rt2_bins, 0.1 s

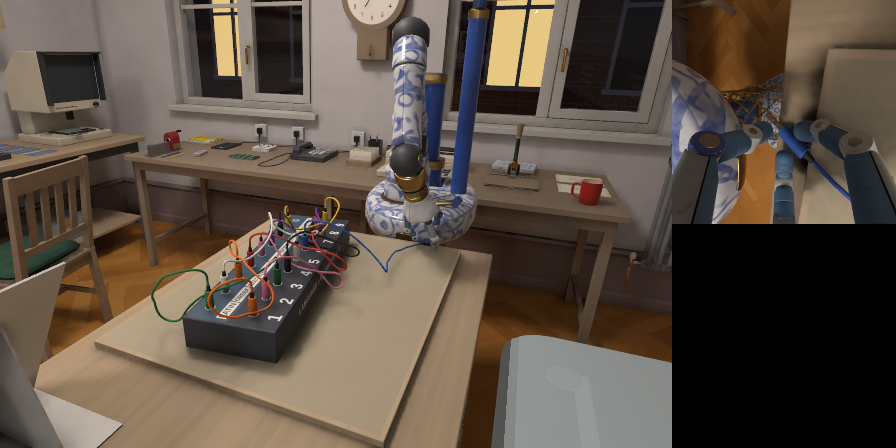R 312 115 25, -41 23 -88, 77 -44 -47, 25, tips 0 -21 147, 17 9 146, -18 10 147. Base. Camera 1405 236 478, -88 -31 -36, -33 94 1

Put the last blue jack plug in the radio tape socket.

0 128 128 126 128 128 128 210 128 128 128 128 128 128 128 128 128 128 128 128
